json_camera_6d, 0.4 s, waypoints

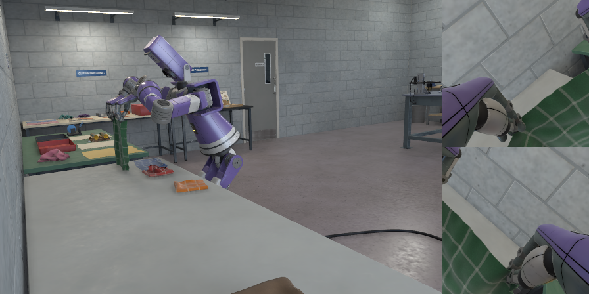R -607 -163 2031, -10 99 8, -77 -2 -64, 0, tips 17 43 125, 23 51 126, 7 48 125, -13 47 122. L -510 -142 1858, -11 99 11, 93 6 37, 0, tips 12 -52 122, 21 -46 124, 2 -52 127, -13 -47 122. Base. Camera 1257, -5 -98 -18
{"right": {"position": [-0.607, -0.163, 2.031], "rotation": [0.632, 0.127, -0.765, -0.769, -0.023, -0.639], "gripper": 0.000, "thumb": [0.017, 0.043, 0.125], "index": [0.023, 0.051, 0.126], "middle": [0.007, 0.048, 0.125], "ring": [-0.013, 0.047, 0.122]}, "left": {"position": [-0.510, -0.142, 1.858], "rotation": [-0.355, -0.140, 0.924, 0.928, 0.064, 0.367], "gripper": 0.000, "thumb": [0.012, -0.052, 0.122], "index": [0.021, -0.046, 0.124], "middle": [0.002, -0.052, 0.127], "ring": [-0.013, -0.047, 0.122]}, "base": [0.000, 0.000, 0.000]}

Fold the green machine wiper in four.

{"right": {"position": [-0.624, -0.133, 2.025], "rotation": [0.628, 0.128, -0.768, -0.772, -0.023, -0.635], "gripper": 0.000, "thumb": [0.020, 0.078, 0.106], "index": [0.018, 0.028, 0.115], "middle": [0.005, 0.040, 0.120], "ring": [-0.013, 0.047, 0.122]}, "left": {"position": [-0.528, -0.117, 1.852], "rotation": [-0.359, -0.139, 0.923, 0.927, 0.065, 0.370], "gripper": 0.000, "thumb": [0.020, -0.081, 0.106], "index": [0.018, -0.027, 0.114], "middle": [0.005, -0.037, 0.120], "ring": [-0.013, -0.048, 0.122]}, "base": [-0.001, 0.000, 0.000]}
